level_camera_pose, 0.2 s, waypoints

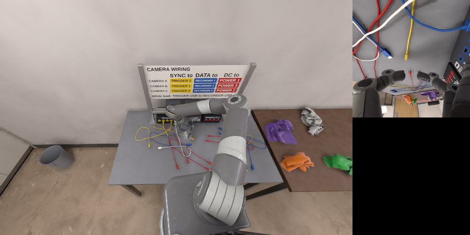R 122 906 559, 51 86 -5, 28 -12 95, 26, tips 0 -26 158, 30 125 157, 0 23 160, -30 125 157. Base. Camera 988, 0 79 62, 100 0 0
R531727390551586495528488595026t500500500i500500500m500500500r500500500 B500500500

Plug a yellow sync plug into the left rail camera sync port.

R531733390551586493535488593026i500501500r500501500
